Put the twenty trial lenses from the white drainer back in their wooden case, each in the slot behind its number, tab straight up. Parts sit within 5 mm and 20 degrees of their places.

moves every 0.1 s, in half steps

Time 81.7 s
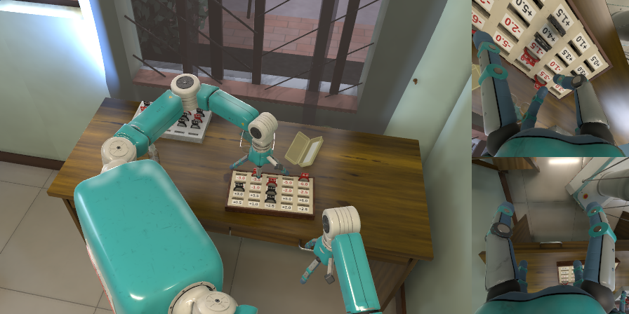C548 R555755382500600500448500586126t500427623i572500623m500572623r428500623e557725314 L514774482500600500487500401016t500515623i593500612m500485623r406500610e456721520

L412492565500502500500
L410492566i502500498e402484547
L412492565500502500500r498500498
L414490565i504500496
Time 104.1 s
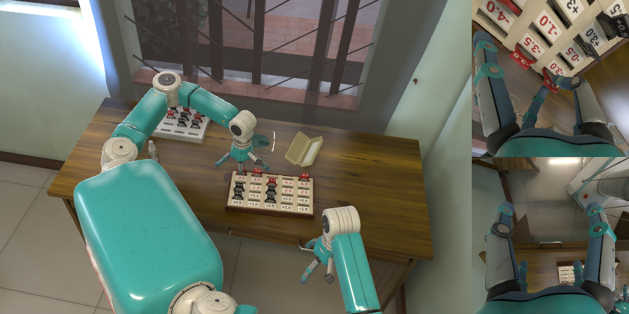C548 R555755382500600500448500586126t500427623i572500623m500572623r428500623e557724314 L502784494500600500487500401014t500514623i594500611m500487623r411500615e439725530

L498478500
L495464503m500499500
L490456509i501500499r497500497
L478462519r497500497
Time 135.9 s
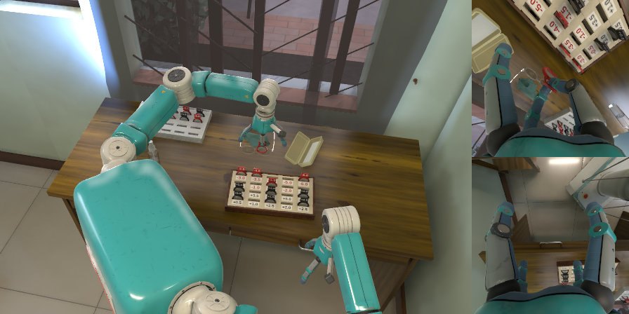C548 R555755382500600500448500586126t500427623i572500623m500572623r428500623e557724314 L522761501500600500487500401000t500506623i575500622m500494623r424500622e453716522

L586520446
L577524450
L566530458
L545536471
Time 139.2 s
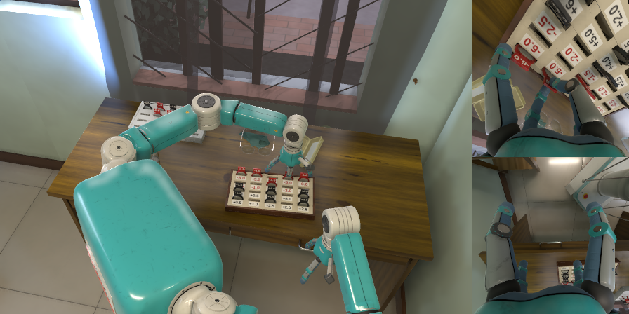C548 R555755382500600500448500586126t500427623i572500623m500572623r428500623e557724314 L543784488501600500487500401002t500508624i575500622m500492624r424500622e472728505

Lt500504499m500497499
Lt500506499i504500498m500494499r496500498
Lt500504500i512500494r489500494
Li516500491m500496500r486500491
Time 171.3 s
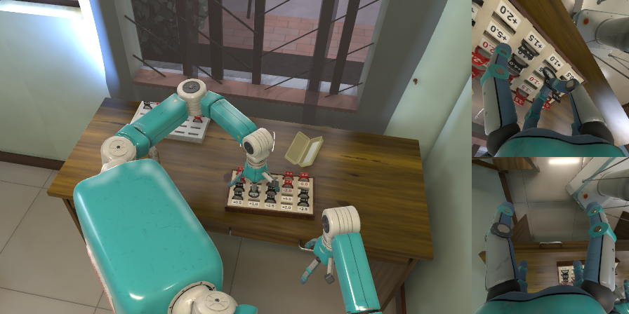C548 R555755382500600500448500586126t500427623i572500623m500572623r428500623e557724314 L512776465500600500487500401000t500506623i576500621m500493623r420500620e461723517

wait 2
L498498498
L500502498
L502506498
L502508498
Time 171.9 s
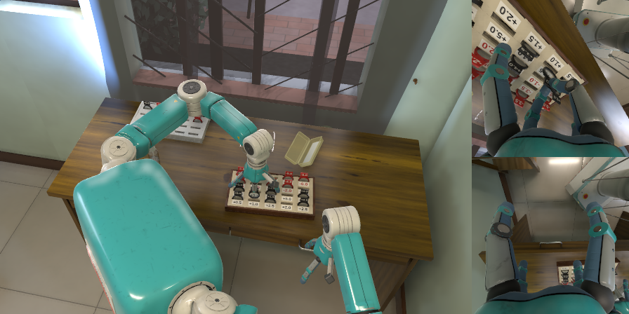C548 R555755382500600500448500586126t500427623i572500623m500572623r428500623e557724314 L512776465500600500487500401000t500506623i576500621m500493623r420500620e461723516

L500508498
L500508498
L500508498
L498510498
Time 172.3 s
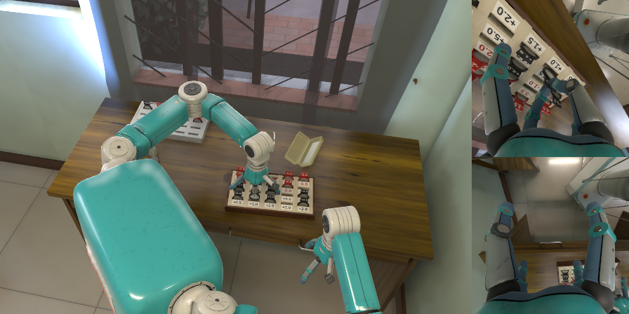C548 R555755382500600500448500586126t500427623i572500623m500572623r428500623e557724314 L513779465500600500487500401000t500506623i576500621m500493623r420500620e462725516

L498510498
L498508498
L500508500
L498508500
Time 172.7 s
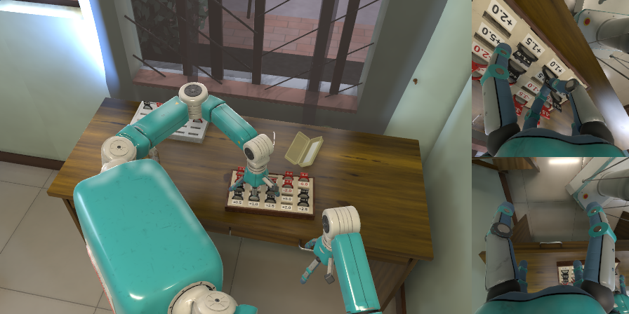C548 R555755382500600500448500586126t500427623i572500623m500572623r428500623e557724314 L512782465500600500487500401000t500506623i576500621m500493623r420500620e462726516

L498508498
L498508498
L498506500
L498502500
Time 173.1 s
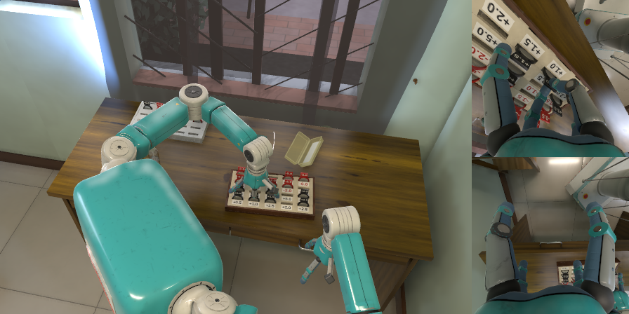C548 R555755382500600500448500586126t500427623i572500623m500572623r428500623e557724314 L512784465500600500487500401000t500506623i576500621m500493623r420500620e462727516

hold
hold
hold
Lt500496498m500506497r498500499
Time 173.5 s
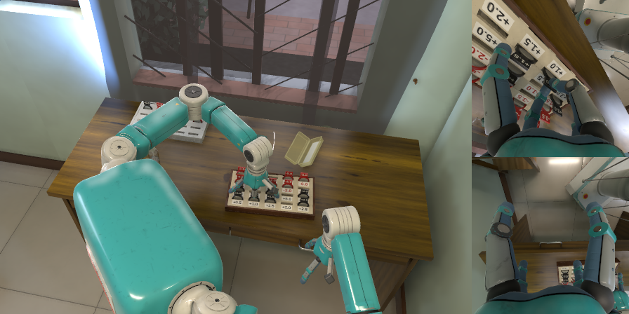C548 R555755382500600500448500586126t500427623i572500623m500572623r428500623e557724314 L512784465500600500487500401000t500506623i576500621m500493623r420500620e462728516

Lt500499500m500501500r499500500
Lt500501500m500499500
Lt500503500m500497500
Lt500504499m500496499r501500500
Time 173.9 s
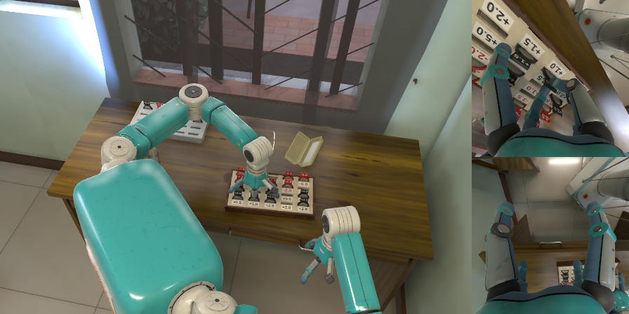C548 R555755382500600500448500586126t500427623i572500623m500572623r428500623e557724314 L512784465500600500487500401002t500507623i576500621m500492624r419500620e462728516

Lt500505500i505500498m500495500r497500498
Li512500493m500496500r490500494
Li514500492r489500493
L500494498t500503500i514500491m500497500r491500493
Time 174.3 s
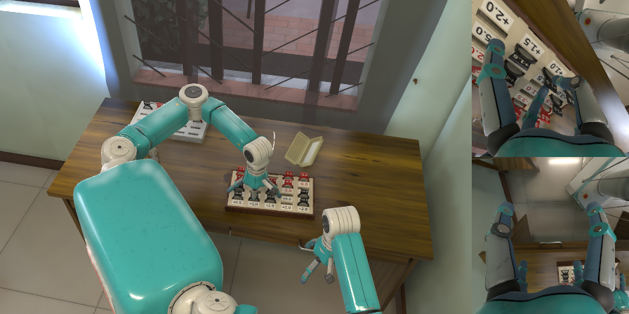C548 R555755382500600500448500586126t500427623i572500623m500572623r428500623e557724314 L512784465500600500487500401012t500512623i585500617m500487623r412500616e462728516

L500486498i510500493r492500494
L498474502i506500495r494500495
L495460507
L488458517i502500498
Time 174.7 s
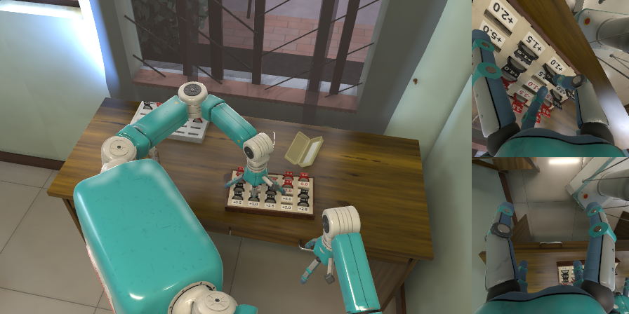C548 R555755382500600500448500586126t500427623i572500623m500572623r428500623e557724314 L512779465500600500488500401016t500515623i595500610m500485623r405500610e461725517

L478466532r499500499
L467476553500502500500
L457484571
L450490585500502500500
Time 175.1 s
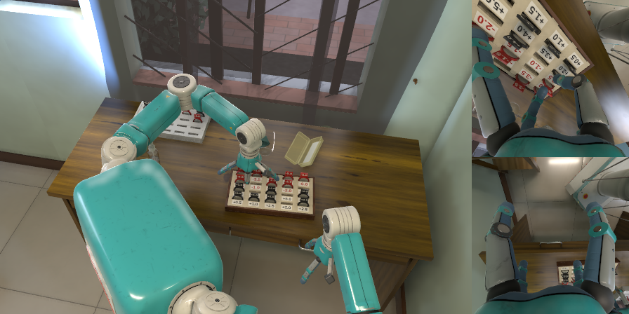C548 R555755382500600500448500586126t500427623i572500623m500572623r428500623e557724314 L506774476500600500487500401016t500515623i596500609m500485623r404500609e451722524

L447490592
L444488595500502500500
L442488595500502500500
L444488595500502500500
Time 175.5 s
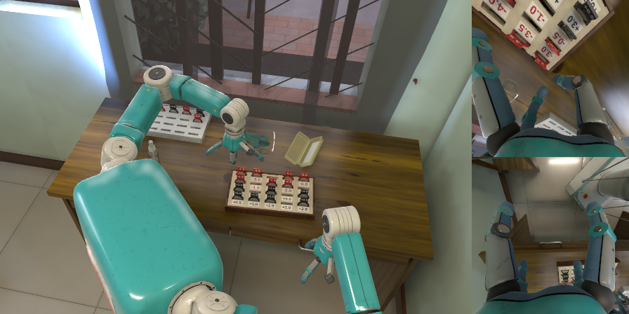C548 R555755382500600500448500586126t500427623i572500623m500572623r428500623e557724314 L494772497500600500485500401016t500515623i596500609m500485623r404500609e430720533

L444490595500504500500e407482515
L444490597e412482508
L444492597e418484502
L444494597500502502500e428488498
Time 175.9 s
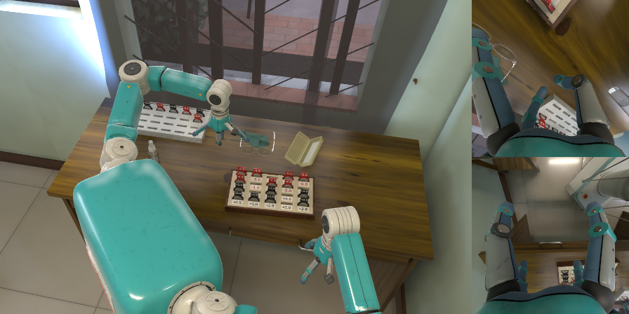C548 R555755382500600500448500586126t500427623i572500623m500572623r428500623e557724314 L482771518500600500483500401016t500515623i596500609m500485623r404500609e411717535

L444494597500504500500e433488495
L444496595e439486491
L444496595502502500500
L445496592
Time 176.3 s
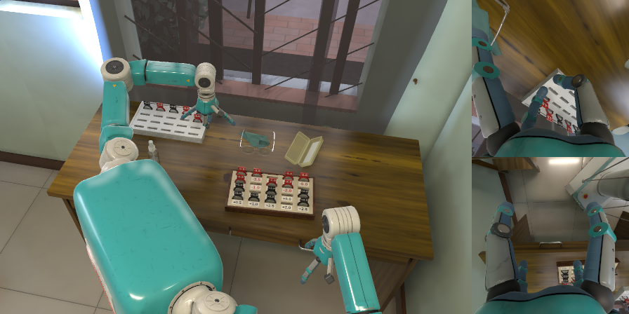C548 R555755382500600500448500586126t500427623i572500623m500572623r428500623e557724314 L470770540500600500481500402016t500515623i596500609m500485623r404500609e397714533

L450498585500502500500
L457500573
L464502559
L473506543502502500500
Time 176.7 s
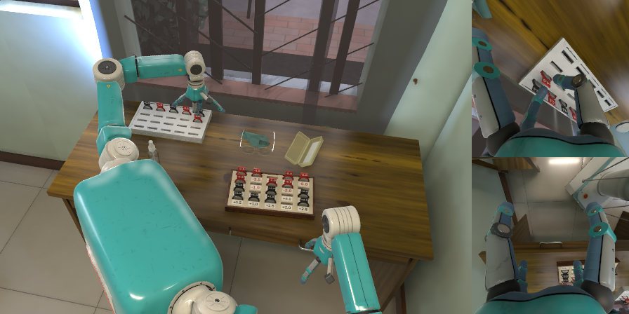C548 R555755382500600500448500586126t500427623i572500623m500572623r428500623e557724314 L460771556500600500480500402016t500515623i596500609m500485623r404500609e392713532

L483510526
L493510514
L497506505
hold
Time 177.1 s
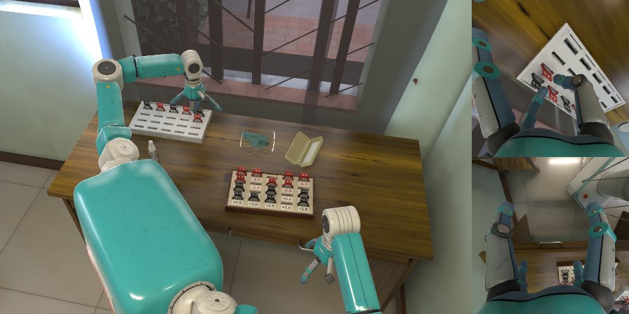C548 R555755382500600500448500586126t500427623i572500623m500572623r428500623e557724314 L458773560501600500480500402016t500515623i596500609m500485623r404500609e391714532

hold
L500498498
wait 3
L501502504
L500508510
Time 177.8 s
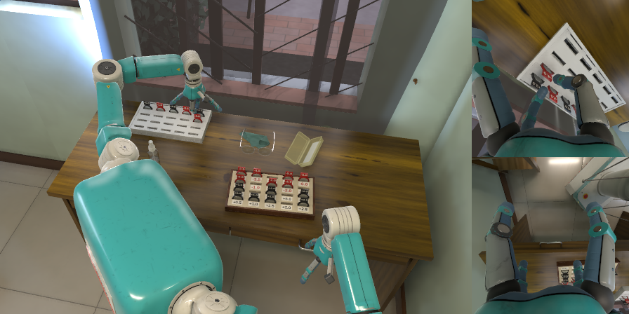C548 R555755382500600500448500586126t500427623i572500623m500572623r428500623e557724314 L458774561501600500480500402016t500515623i596500609m500485623r404500609e391714532

L501518512500498500500
L502526510t500496500m500505500
L501530506t500495500
L498530502t500495500m500506500
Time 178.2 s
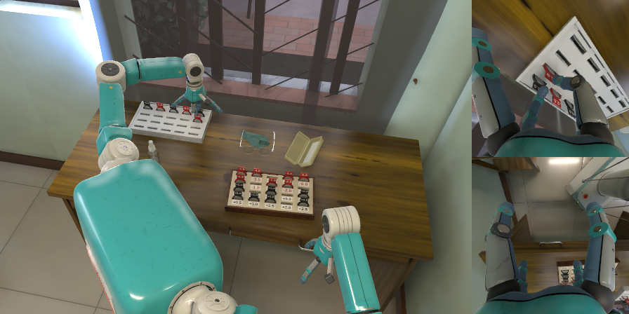C548 R555755382500600500448500586126t500427623i572500623m500572623r428500623e557724314 L459778563500600500480500402013t500513623i596500609m500487624r404500609e393717533

L498526498t500495500m500506500
L500516498t500495500m500506500
L500506498t500495500m500506499
Lt500499500m500503499
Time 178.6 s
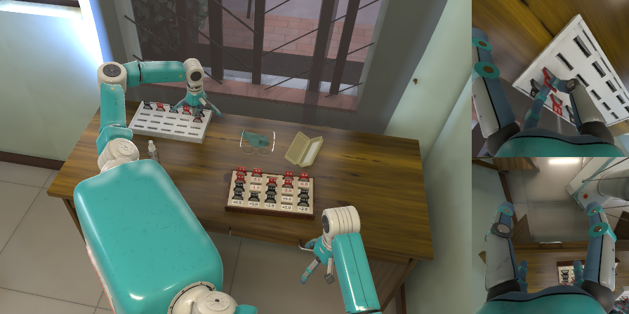C548 R555755382500600500448500586126t500427623i572500623m500572623r428500623e557724314 L459783563501600500480500402001t500507624i596500609m500493624r404500609e393718533

Lt500496497i499500501m500508495r501500501
Lt500493495i496500503m500512492r505500504
Li495500504m500511493
Li495500504r505500504
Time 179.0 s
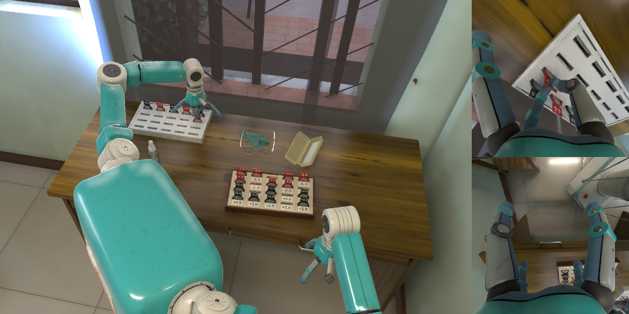C548 R555755382500600500448500586126t500427623i572500623m500572623r428500623e557724314 L459784563501600500480500402000t500507623i593500611m500494623r407500611e393718533

L498492500i495500504r505500504
L500484500i495500504r505500504
L500470500i494500504r506500504
L500454498i494500504r506500504
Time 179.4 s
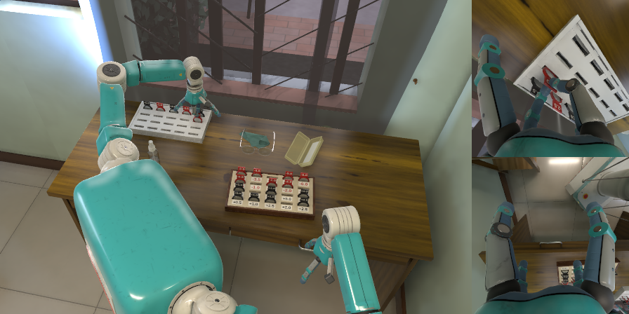C548 R555755382500600500448500586126t500427623i572500623m500572623r428500623e557724314 L459781563501600500480500402000t500507623i587500615m500494623r413500616e393717533

L503442495i494500503r506500504
L510434490i494500503r506500503
L520442479i494500503r504500502
L531458464
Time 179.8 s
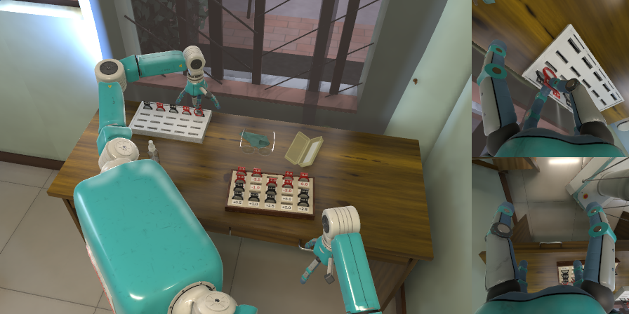C548 R555755382500600500448500586126t500427623i572500623m500572623r428500623e557724314 L461768561501600500480500402000t500507623i580500619m500494623r420500620e394714532

L546474451i496500502r503500502
L561484437500498502500e547498508
L571492426
L576496421500498500500i498500501m500510495r501500500
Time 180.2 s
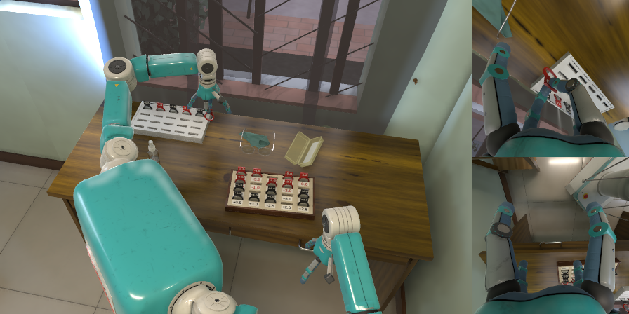C548 R555755382500600500448500586126t500427623i572500623m500572623r428500623e557724314 L474765547500600501481501402000t500507623i577500621m500494623r422500622e403714534

L574498420r499500499
L576498419500498498500
L576498421500496498500r501500500
L576498421
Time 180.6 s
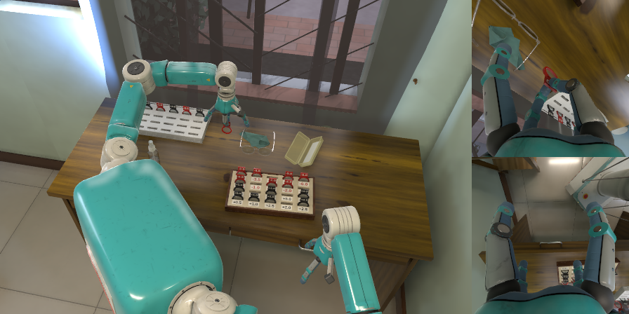C548 R555755382500600500448500586126t500427623i572500623m500572623r428500623e557724314 L491765530500600500483500401000t500507623i575500622m500494623r422500621e418717534

L576498421500498500500
L576500419500498500500
L574500420e589500476
L576500419500498500500
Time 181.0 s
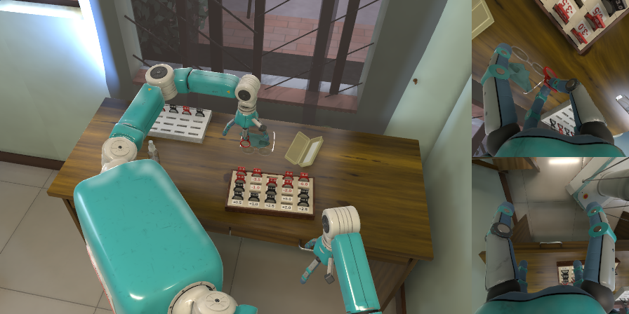C548 R555755382500600500448500586126t500427623i572500623m500572623r428500623e557724314 L508766513500600500485500401000t500507623i575500622m500494623r424500622e437718530

L574498422
L571500426500498498500
L563504434500498498500
L553508443
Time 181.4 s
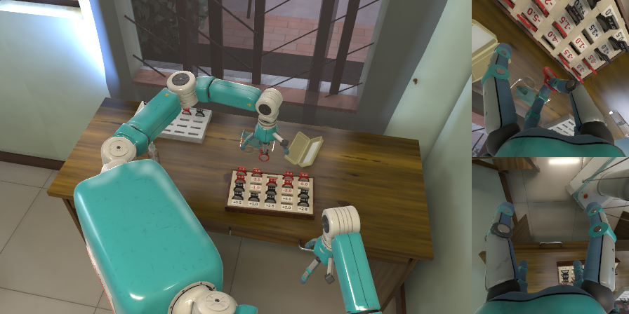C548 R555755382500600500448500586126t500427623i572500623m500572623r428500623e557724314 L523766497500600500486500401000t500507623i575500622m500494623r424500622e455719521

L538518459
L523530474
L511534487
L505530493
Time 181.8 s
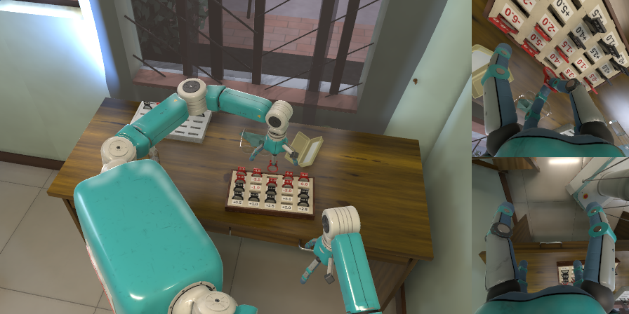C548 R555755382500600500448500586126t500427623i572500623m500572623r428500623e557724314 L529772490500600500487500401000t500507623i575500622m500494623r424500622e462722516

L500522498
L498510498500498500500
hold
hold
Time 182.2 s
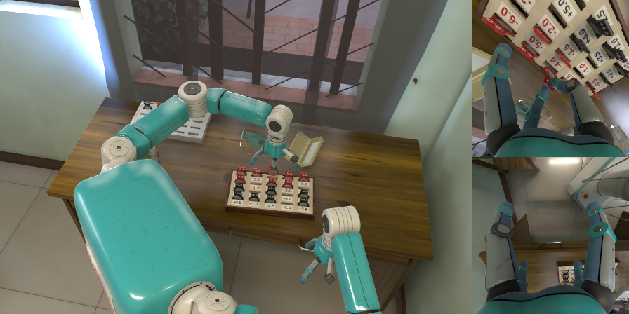C548 R555755382500600500448500586126t500427623i572500623m500572623r428500623e557724314 L530776490500600500488500401000t500507623i575500622m500494623r424500622e462724516

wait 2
L498498500
L498502500
L498506498
L500506498
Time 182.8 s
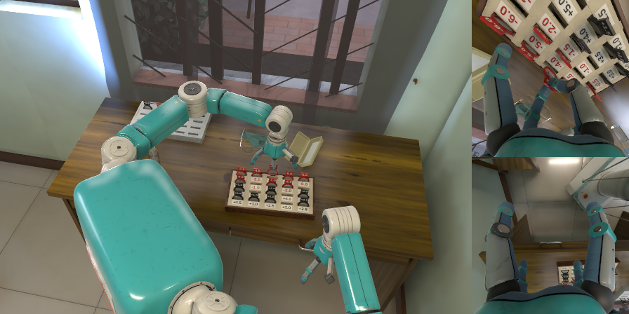C548 R555755382500600500448500586126t500427623i572500623m500572623r428500623e557724314 L530777490500600500488500401000t500507623i575500622m500494623r424500622e462725516

L500508498
L498508498
L498508498
L498508500
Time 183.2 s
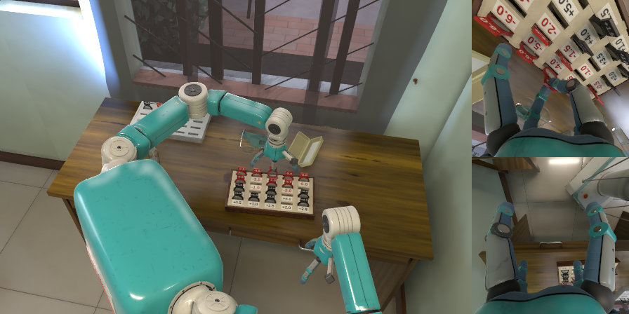C548 R555755382500600500448500586126t500427623i572500623m500572623r428500623e557724314 L530779490500600500487500401000t500507623i575500622m500494623r424500622e462726516

L500510500
L500508498
L498508498
L498508498
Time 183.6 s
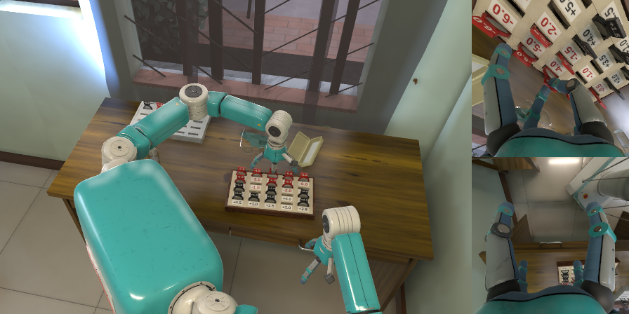C548 R555755382500600500448500586126t500427623i572500623m500572623r428500623e557724314 L530781490500600500487500401000t500507623i575500622m500494623r424500622e462727516

L498508500
L498508498
L498504498
hold
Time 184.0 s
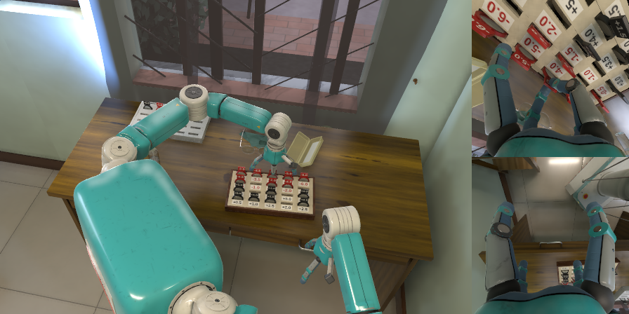C548 R555755382500600500448500586126t500427623i572500623m500572623r428500623e557724314 L529784490500600500487500401000t500507623i575500622m500494623r424500622e462728516

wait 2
Lt500496498m500507497
Lt500499500m500501500
Lt500501500m500499500
Lt500503500m500498500
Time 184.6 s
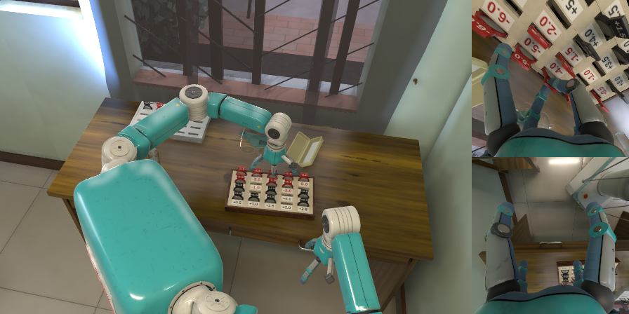C548 R555755382500600500448500586126t500427623i572500623m500572623r428500623e557724314 L529784490500600500487500401001t500507623i575500622m500493624r424500622e462728516

Lt500504499m500496499
Lt500505499i504500498m500494499r496500498
Lt500503500i511500494r489500494
Li512500494m500497500r486500492
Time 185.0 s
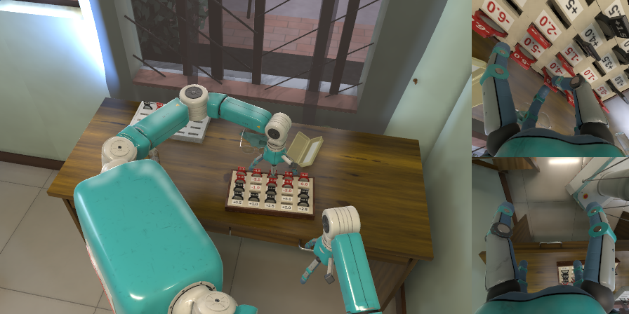C548 R555755382500600500448500586126t500427623i572500623m500572623r428500623e557724314 L529784490500600500487500401010t500512622i577500621m500489623r422500621e462728516

L500496500t500503501i514500491m500497501r487500491
L500488500i511500492m500498500r490500493
L496476501i508500494m500498500r493500495
L493464504i505500496
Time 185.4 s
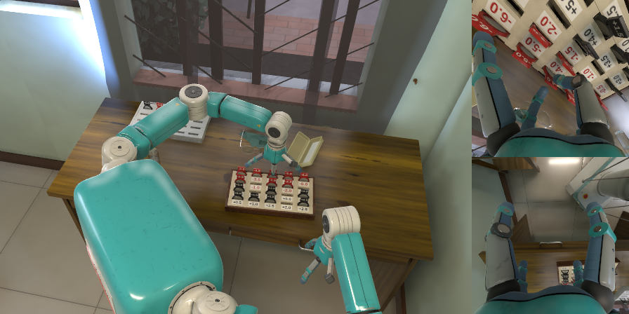C548 R555755382500600500448500586126t500427623i572500623m500572623r428500623e557724314 L529782490500600500487500401016t500515623i594500611m500486623r405500610e462727516

L484460510r498500498
L468464520r499500499
L450474534i502500498
L433484546r498500498
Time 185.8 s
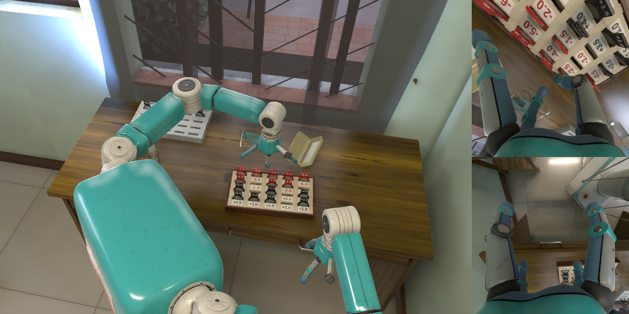C548 R555755382500600500448500586126t500427623i572500623m500572623r428500623e557724314 L523775495500600500488500401017t500515623i594500610m500485623r405500610e455724521

L420488555500502500500
L413490561
L411492561
L411494561i502500498
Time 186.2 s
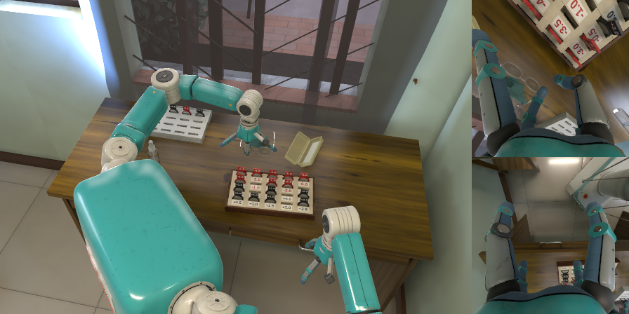C548 R555755382500600500448500586126t500427623i572500623m500572623r428500623e557724314 L505773508501600500487500401017t500515623i595500610m500485623r405500610e436722531

L411492561500502502500
L412490563
L412490563498502500500e401476508
L411492561498502500500
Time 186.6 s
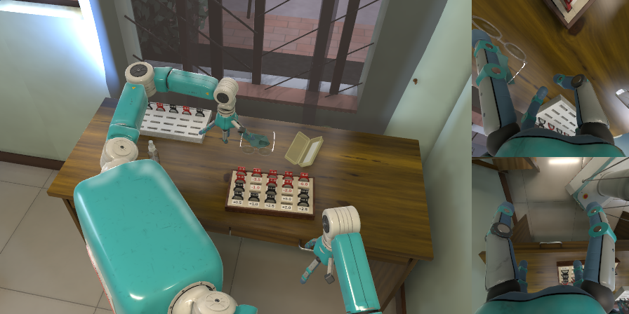C548 R555755382500600500448500586126t500427623i572500623m500572623r428500623e557724314 L489772520500600500486500401017t500515623i595500610m500485623r405500610e415718535

L409492562500502500500
L411492561
L414492563500502500500
L414494563
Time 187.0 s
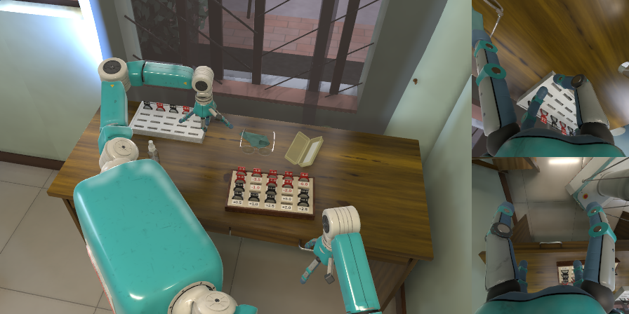C548 R555755382500600500448500586126t500427623i572500623m500572623r428500623e557724314 L467771535500600500484500401017t500515623i595500610m500485623r405500610e394713532

L412494563500502500500
L411494561
L411496561
L412496563500502502500
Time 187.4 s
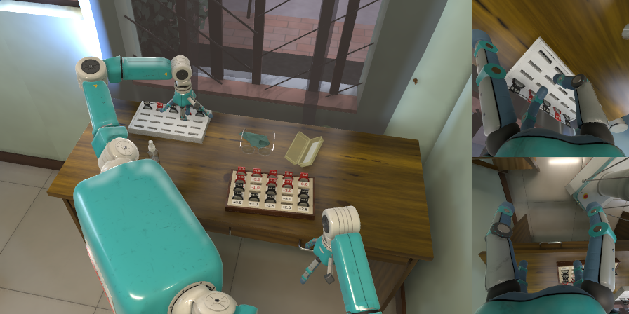C548 R555755382500600500448500586126t500427623i572500623m500572623r428500623e557724314 L450770547500600500483500401017t500515623i595500610m500485623r405500610e379708526

L412496563
L410498564500502500500
L410498564
L412498563
